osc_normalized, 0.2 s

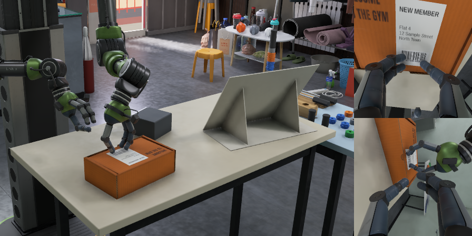R 422 -48 939, 93 11 -34, 34 4 94, 16, tips 0 -17 145, 12 16 147, -12 15 146. L 539 -10 895, 1 0 -100, 12 -99 0, 30, tips 0 24 146, 12 -23 147, -12 -23 147. Base. Camera 1690 -741 1555, -71 60 -38, 63 77 3

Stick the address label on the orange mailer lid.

[-0.013, -0.026, 0.012, 0.000, 0.000, 0.000, 0.55, 0.000, -0.052, 0.001, 0.000, 0.054, -0.007, 0.000, 0.058, 0.001, 0.000, -0.003, 0.037, 0.000, 0.000, 0.000, 0.33, 0.000, 0.043, -0.002, 0.000, -0.045, 0.001, 0.000, -0.039, 0.001, 0.000, 0.000, 0.000]
